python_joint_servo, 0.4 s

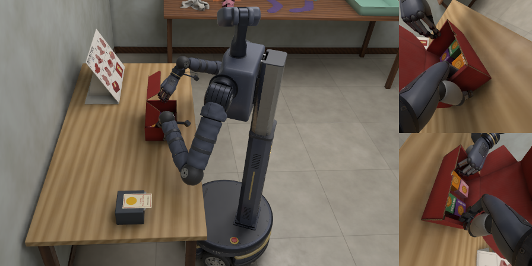R joints 19 41 -31 125 60 -70 -50, 434 -118 870, 40 1 -92, -2 100 1, 0, tips 6 43 122, 21 50 126, 4 55 126, -13 47 122, -27 49 110. L joints 5 38 -36 130 40 -68 -21, 357 95 800, 14 4 -99, -34 94 -1, 3, tips 17 -35 125, 28 -53 125, 4 -54 124, -13 -54 121, -27 -53 110. Torso joints 685. Base. Camera -215 1536 2069, 20 -75 -62, -96 -29 4
right.servo_j([0.331, 0.719, -0.542, 2.182, 1.043, -1.220, -0.875])
right.gripper.move(0.000)
right.move_thumb(0.006, 0.043, 0.122)
right.move_index(0.021, 0.050, 0.126)
right.move_middle(0.004, 0.055, 0.126)
right.move_ring(-0.013, 0.047, 0.122)
right.move_little(-0.027, 0.049, 0.110)
left.servo_j([0.095, 0.667, -0.630, 2.264, 0.702, -1.187, -0.373])
left.gripper.move(0.003)
left.move_thumb(0.017, -0.035, 0.125)
left.move_index(0.028, -0.053, 0.125)
left.move_middle(0.004, -0.054, 0.124)
left.move_ring(-0.013, -0.054, 0.121)
left.move_little(-0.027, -0.053, 0.110)
torso.move(0.685)
base.move(0.000, 0.000, 0.000)

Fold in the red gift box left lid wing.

right.servo_j([0.327, 0.714, -0.553, 2.143, 1.050, -1.217, -0.895])
right.move_thumb(0.016, 0.053, 0.120)
right.move_index(0.020, 0.041, 0.122)
right.move_middle(0.004, 0.050, 0.124)
right.move_little(-0.028, 0.049, 0.110)
left.servo_j([0.212, 0.691, -0.639, 2.140, 0.911, -1.168, -0.556])
left.gripper.move(0.000)
left.move_thumb(0.019, -0.067, 0.110)
left.move_index(0.020, -0.035, 0.117)
left.move_middle(0.004, -0.049, 0.122)
left.move_ring(-0.012, -0.051, 0.120)
left.move_little(-0.026, -0.050, 0.109)
torso.move(0.684)
